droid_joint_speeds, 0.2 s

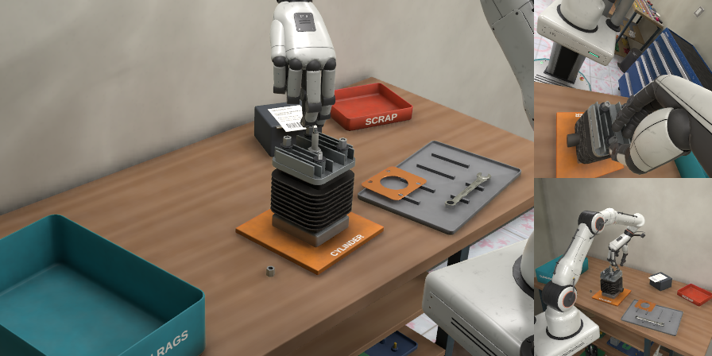R joints -12 35 72 -30 132 162, 554 163 224, 1 1 -100, -95 32 -1, 17, tips 21 47 177, 33 86 178, 8 86 177, -14 57 94, -30 55 84. Torso joints 508. Base. Camera -661 964 904, 75 -44 -49, -49 -87 2

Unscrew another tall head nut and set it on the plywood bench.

[0.00, -0.01, 0.02, 0.01, -0.01, 0.01, 0.87, 0.000, 0.000, 0.000, 0.000, 0.000, 0.000, 0.000, 0.000, 0.000, 0.000, 0.000, 0.000, 0.000, 0.000, 0.000, 0.000, 0.000, 0.000, 0.00]
